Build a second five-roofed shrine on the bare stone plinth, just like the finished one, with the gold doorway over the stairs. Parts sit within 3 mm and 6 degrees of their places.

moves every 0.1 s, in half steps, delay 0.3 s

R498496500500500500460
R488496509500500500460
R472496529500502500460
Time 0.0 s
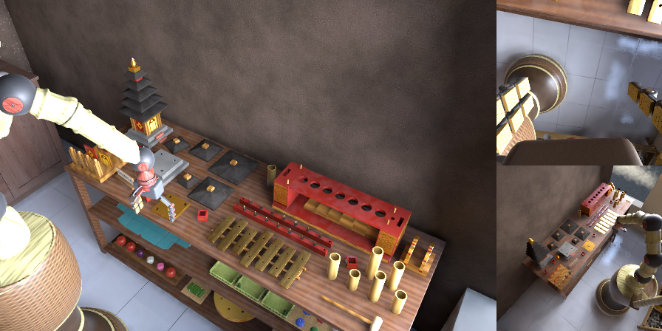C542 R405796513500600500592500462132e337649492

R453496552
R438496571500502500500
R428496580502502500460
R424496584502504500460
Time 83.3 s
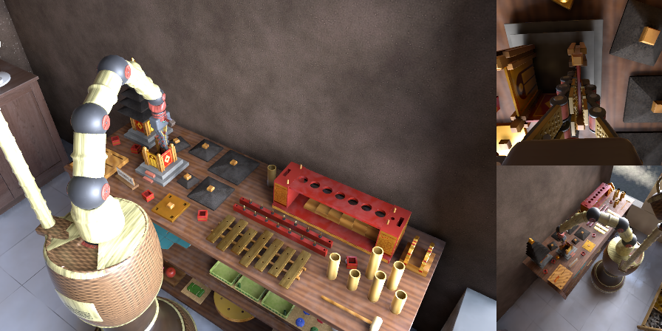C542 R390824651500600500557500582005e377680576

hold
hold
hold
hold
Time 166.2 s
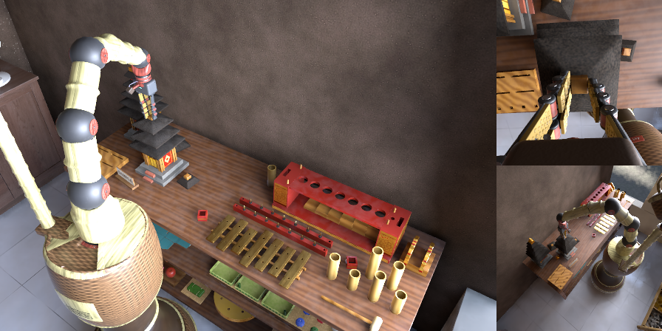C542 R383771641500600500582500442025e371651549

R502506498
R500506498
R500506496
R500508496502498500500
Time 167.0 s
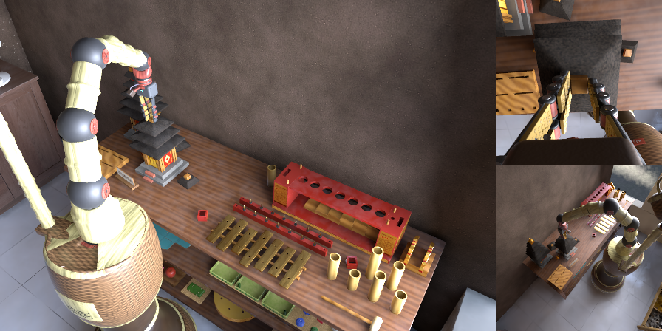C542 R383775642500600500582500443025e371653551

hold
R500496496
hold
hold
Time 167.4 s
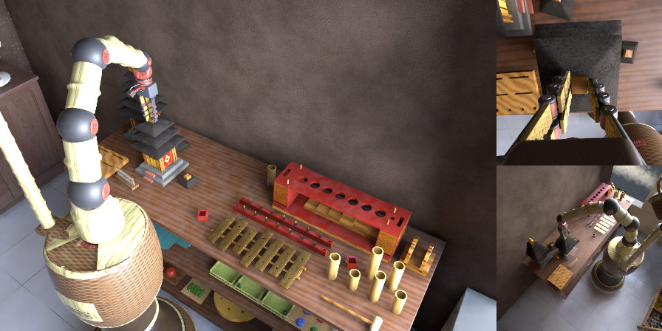C542 R383775642500600500582500443025e371653551

R502496496500500500515
hold
hold
hold
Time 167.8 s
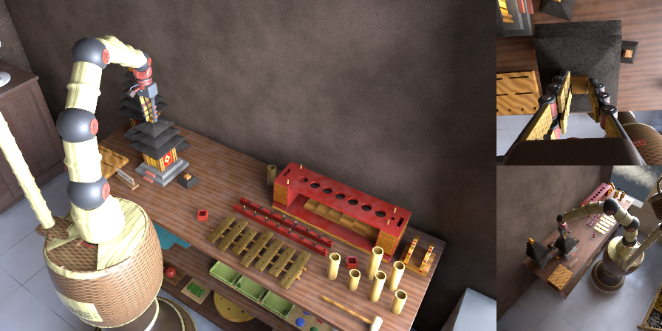C542 R383775642500600500582500443025e371653551

hold
R500498498
hold
hold
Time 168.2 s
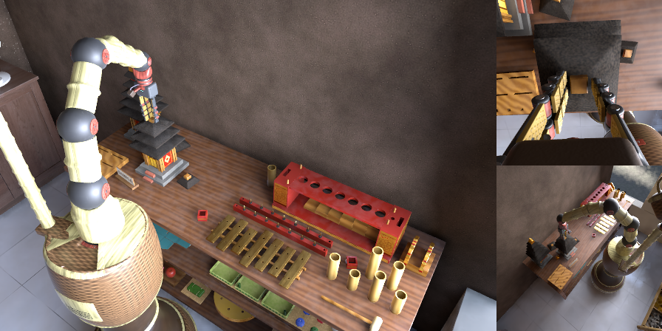C542 R384775642500600500582500443040e371653551

hold
R502470494500500500516
R507446488
R522446469
R535468446
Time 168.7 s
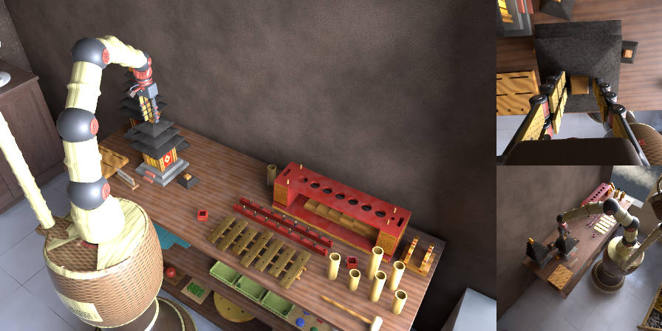C542 R383775642500600500582500443040e371653551

R550494426
R558514417
R563530411
R561534411
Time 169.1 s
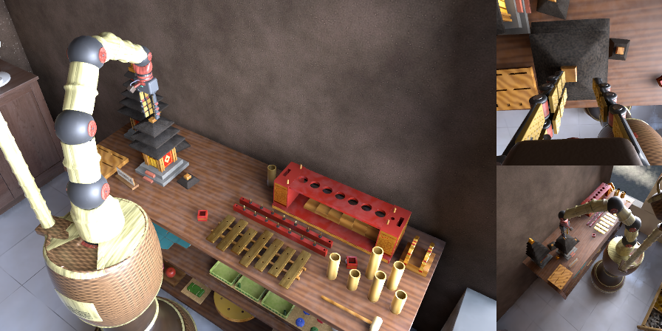C542 R387767636500600500582500443042e372648544

R561538413
R559542413
R559542413500494498500
R559544413500486498500
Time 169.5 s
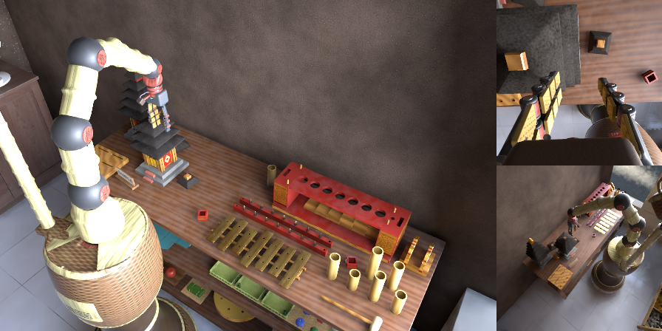C542 R399772619500600500582501443056e375645534

R560542415500482498500
R558544415498480500500
R558544415498478498500
R558548415498478498500
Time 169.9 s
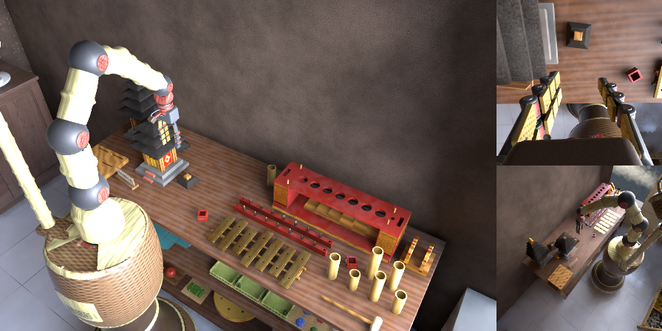C542 R412782601500600501585501447056e379644527

R556552419500478498500
R554558423500476498500
R550566426498476498500
R546574430498476498500
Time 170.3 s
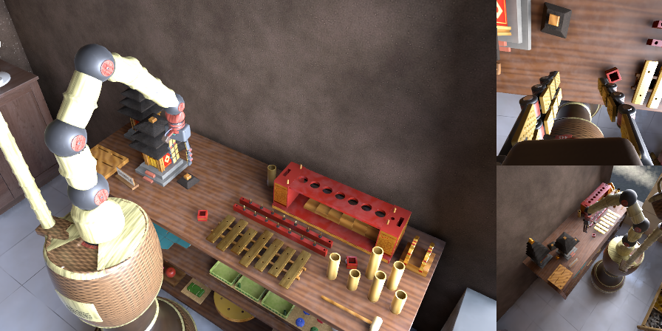C542 R424792584499600501592501460056e385645524

R541584440500478498500
R535590450500478498500
R526596461498480498500
R518596471498482498500
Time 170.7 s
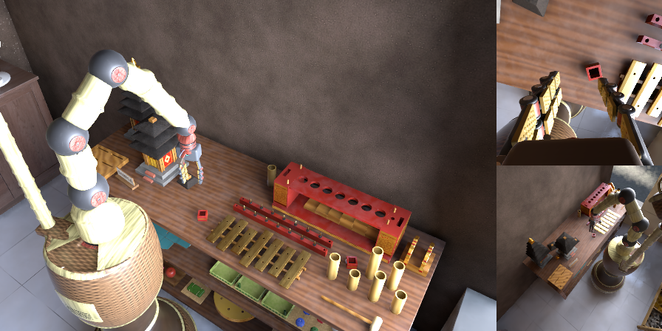C542 R434806568499600500597501476056e394650524

R511580485500486498500
R502556492500490498500
R500528498
hold
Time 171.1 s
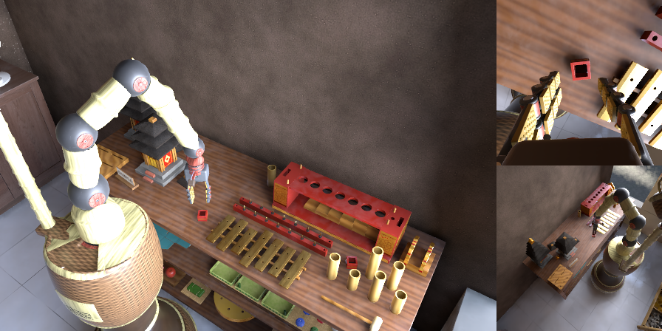C542 R441826560499600500600501490056e408662530

hold
hold
hold
hold
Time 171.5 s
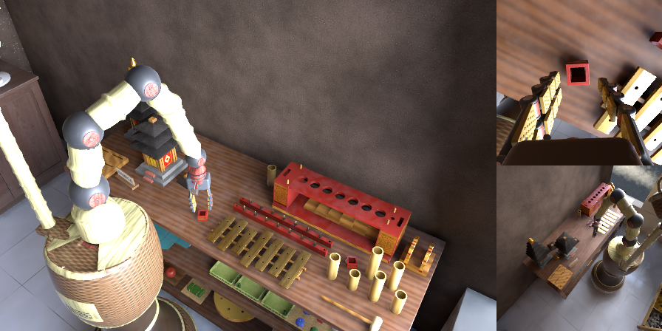C542 R441834559500600500600500495056e412667533

R496498502
hold
hold
hold
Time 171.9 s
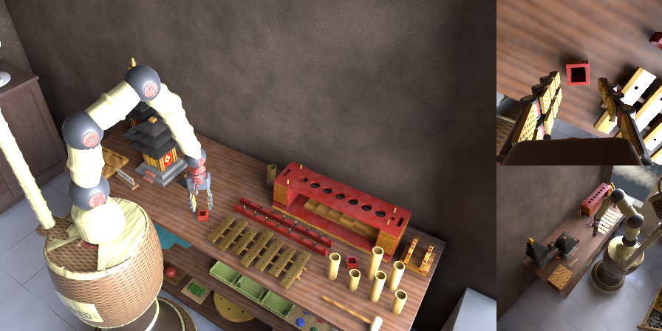C542 R441834559500600500600500495056e412667533

R498522502502498500500
R498546502
R496558500
R498552500
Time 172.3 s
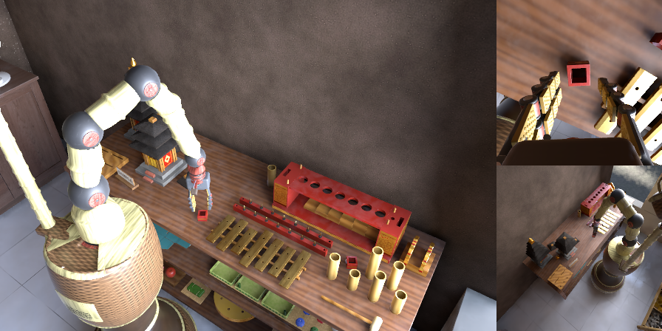C542 R441834559500600500600500495056e412667534

R498538500500500498500
R498524498
R498508500
hold
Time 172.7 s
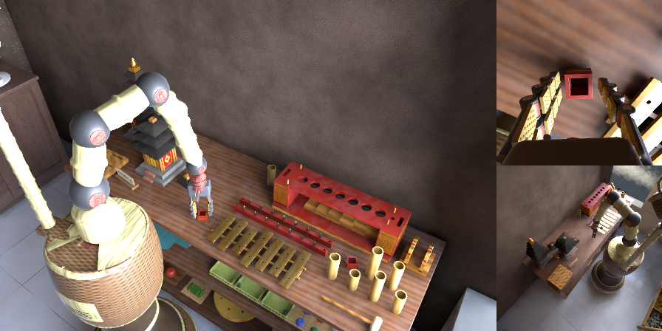C542 R441847560500600500600500495056e418677539

hold
hold
R498498498500500500474
hold
hold
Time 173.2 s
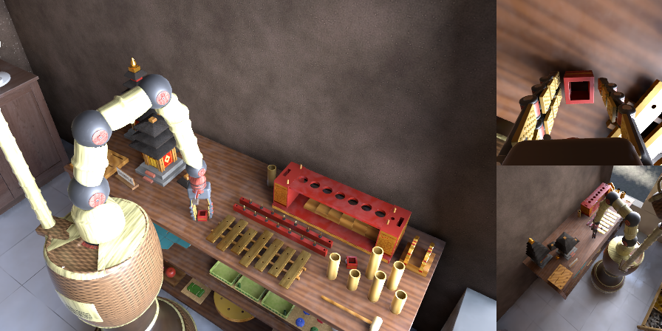C542 R441848560500600500600500495056e418679540

hold
hold
hold
hold
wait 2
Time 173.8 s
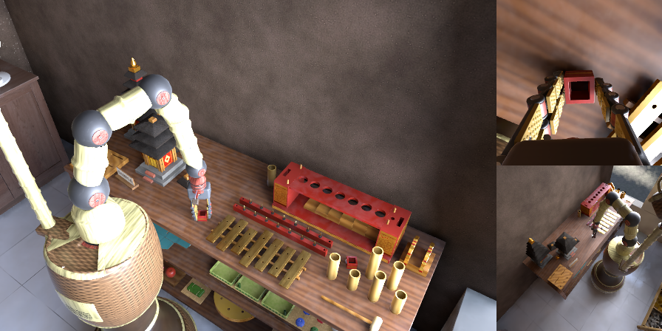C542 R441848560500600500600500495040e419679540

hold
R500492500
R500476500
R498454500
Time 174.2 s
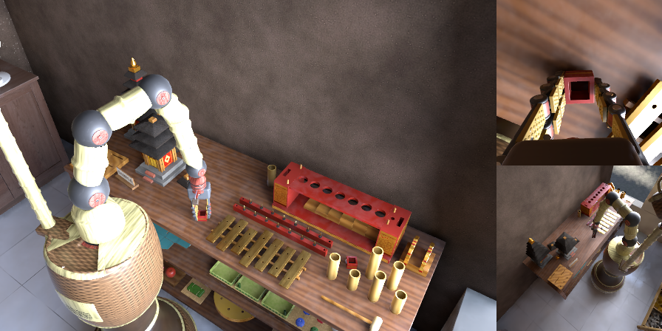C542 R441848560500600500600500495039e419679540

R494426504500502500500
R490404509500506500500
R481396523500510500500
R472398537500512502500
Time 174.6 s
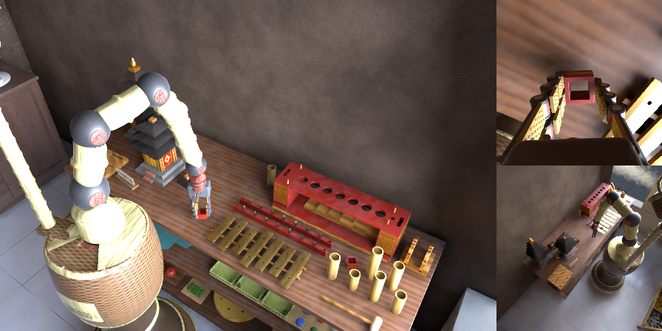C542 R441844560500600500600500495039e417675538

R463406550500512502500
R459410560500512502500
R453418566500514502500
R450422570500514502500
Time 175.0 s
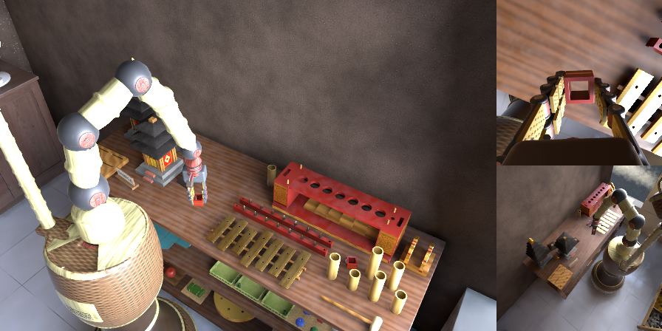C542 R437824564501600501599499489039e405661532

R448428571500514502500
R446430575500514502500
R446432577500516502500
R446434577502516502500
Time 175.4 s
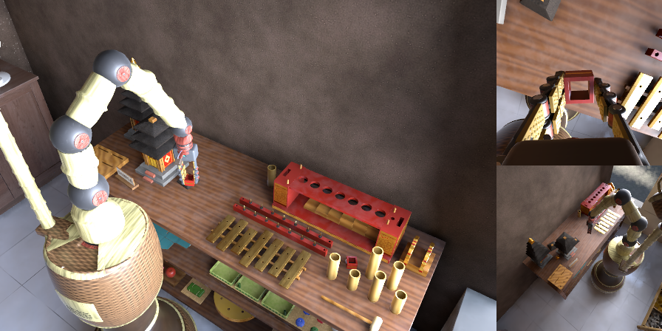C542 R428807577501600500598499480040e392652530

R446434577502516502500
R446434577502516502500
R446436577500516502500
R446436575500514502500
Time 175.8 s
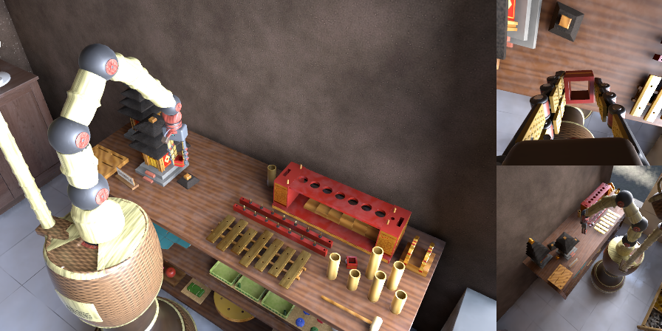C542 R417794593501600500595499470039e384647530

R446434577502514500500
R446436575502514500500
R446438577502514502500
R446442577500514502500
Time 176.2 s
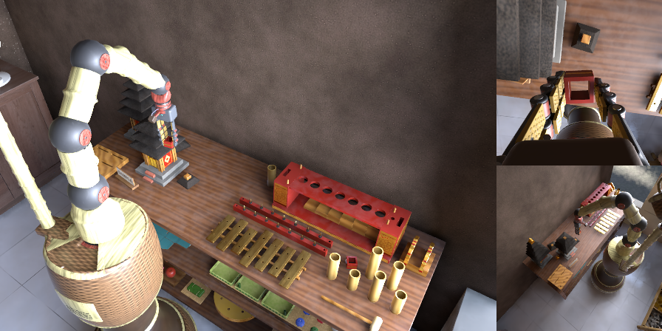C542 R406781609501600500591499459039e378646532

R446448579500512502500
R446458577502512502500
R455480566502510502500
R465504548502506500500
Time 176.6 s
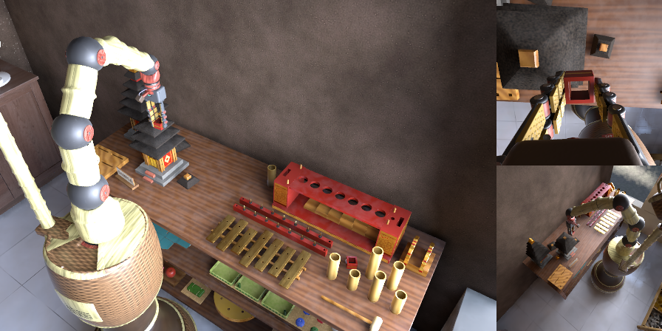C542 R394768626501600500587499450039e374646538

R481524525502504500500
R494532508
R500522498
hold
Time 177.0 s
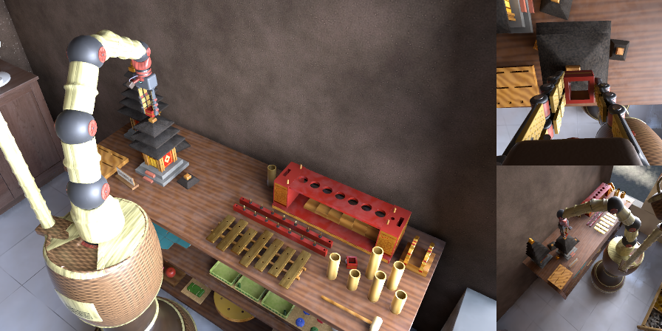C542 R384764641501600499583499444039e371649546

hold
hold
hold
hold
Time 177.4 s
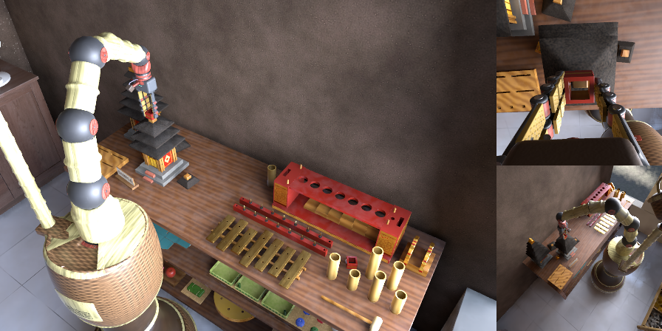C542 R383769642500600500582500443039e371651549

R504496496
hold
hold
hold
R500498496
